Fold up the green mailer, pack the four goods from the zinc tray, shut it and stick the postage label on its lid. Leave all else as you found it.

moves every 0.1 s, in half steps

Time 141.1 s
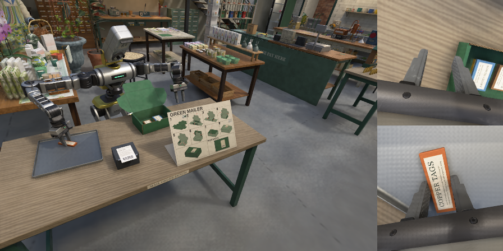C534 R336700477508600499483500401033e277638525 L499665562518595475419500441040e486630646

hold
R502480501
R505446503500502500500
R525424514500506500500
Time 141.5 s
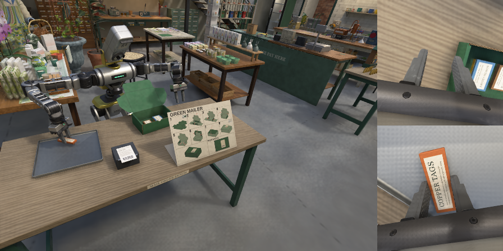C534 R337693478508600498482500402033e277637525 L499665562518595475419500441040e486630646

R556422531500510500500
R583430545500516500500
R594434553500520500500
R601442558500520500500e563502446
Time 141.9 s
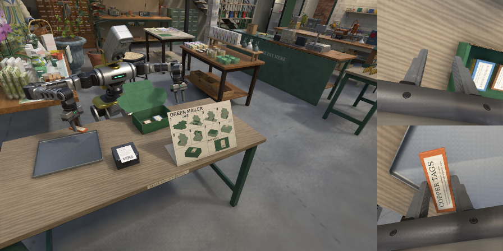C534 R355677488508600497470499405033e284639518 L499665562518595475419500441040e486630646

R604454560501520498500e575494444 Le499496502
R608470562503522499500e585494445
R612486563502524501500e598496446
R615498565500524500500e611492452
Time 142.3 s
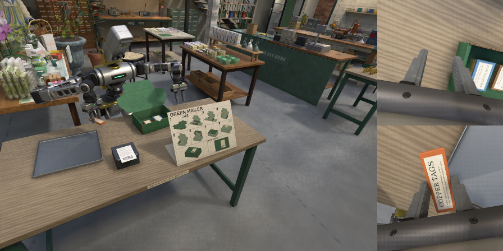C534 R378672501507600496455500411033e302638506 L499665562518595475419500441040e486630646

R617500566500524500500
R615500565501524498500
R614502567501524498500
R614502567501524498500
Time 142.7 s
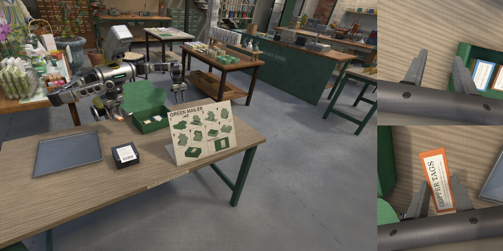C534 R403672515506600495440500420033e329636499 L499665562518595475419500441040e486630646

R617500566498524499500
R617500566498524499500
R615500565501524498500e625484534
R614500564501524498500e618480546
